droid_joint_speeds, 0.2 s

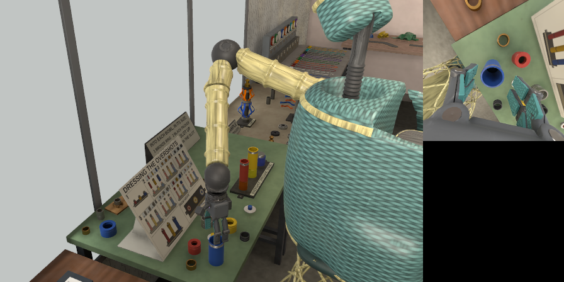R joints 106 -2 58 127 -96 -55 68, 376 164 137, 1 0 -100, 85 -52 1, 72. Torso joints 823. Base. Camera -237 1031 1064, 52 -71 -47, -81 -59 0

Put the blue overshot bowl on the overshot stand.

[-0.06, -0.04, -0.08, -0.03, -0.10, 0.04, 0.04, 0.35, 0.000, 0.000, 0.000, 0.00]
